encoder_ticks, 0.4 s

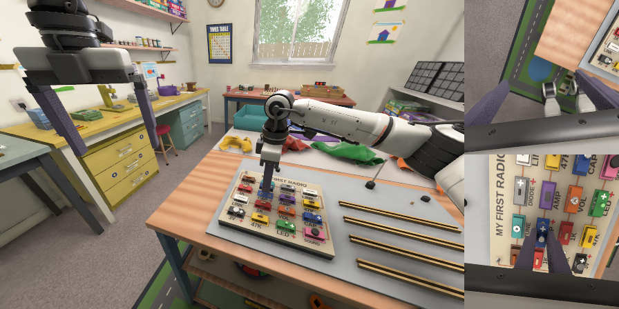R joints 96 41 -86 91 -85 98 172, 499 -214 76, 0 0 -100, -85 53 0, 19. L joints 139 19 -121 70 -44 97 -140, 487 146 277, 0 0 -100, 0 -100 0, 128. Torso joints 199. Base. Camera 157 -20 430, 83 -19 -53, -22 -97 0
3141,2518,1072,3087,1079,3163,4008,19,3633,2268,668,2844,1548,3155,460,128,199,0,0,2048

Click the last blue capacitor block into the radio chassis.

3152,2523,1025,3095,1087,3123,4008,0,3633,2269,668,2844,1548,3156,460,128,199,0,0,2048
